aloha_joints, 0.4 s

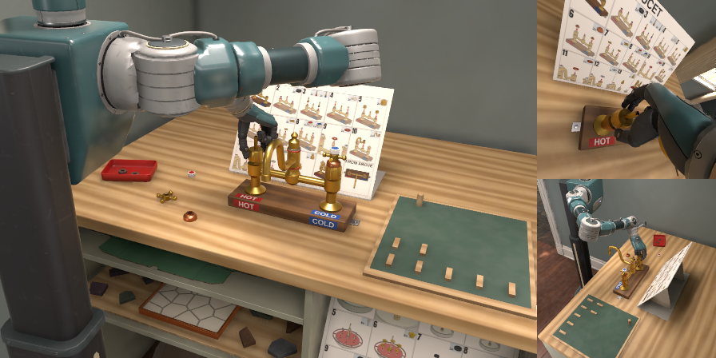R joints 91 51 -111 122 45 -87 114, 495 -183 1004, -1 0 -100, 81 -58 -1, 42, tips 15 18 124, 24 75 126, 6 75 125, -10 40 64, -21 39 58. Torso joints 801. Base. Camera -636 -498 1512, 87 22 -45, 25 -97 2
[1.592, 0.883, -1.932, 2.126, 0.794, -1.522, 1.993, 0.44, 0.015, 0.018, 0.124, 0.024, 0.075, 0.126, 0.006, 0.075, 0.125, -0.010, 0.040, 0.064, -0.021, 0.039, 0.058, 0.801, 0.000, 0.000, 0.000]

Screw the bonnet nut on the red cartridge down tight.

[1.648, 1.120, -2.006, 2.140, 0.780, -0.900, 1.166, 0.44, 0.015, 0.018, 0.124, 0.024, 0.075, 0.126, 0.006, 0.075, 0.125, -0.010, 0.040, 0.066, -0.021, 0.040, 0.060, 0.802, 0.000, 0.000, 0.000]
